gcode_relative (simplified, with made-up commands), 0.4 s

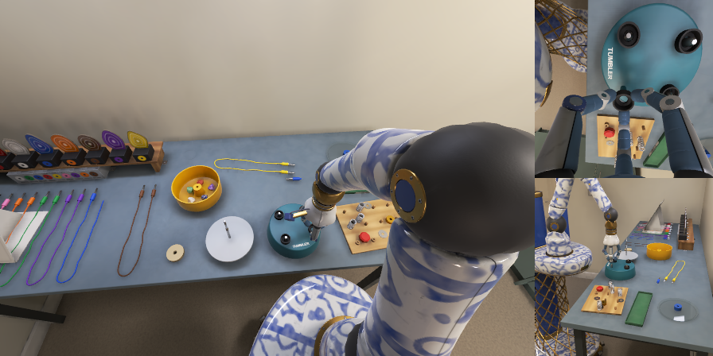R 345 139 112, 0 1 -100, 100 9 0, 26, tips 0 -21 147, 17 10 146, -19 12 147. Base. Head 19 52. Camera 11 175 753, 58 20 -79, 32 -95 0

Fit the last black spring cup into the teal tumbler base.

G91 G1 X0.4 Y0.5 Z-27.2 A0.0 B0.0 C0.0 S11.3
M100 (thumb) 0.0 -0.7 0.3
M100 (index) -0.1 0.6 0.6
M100 (middle) -0.9 -0.3 0.6
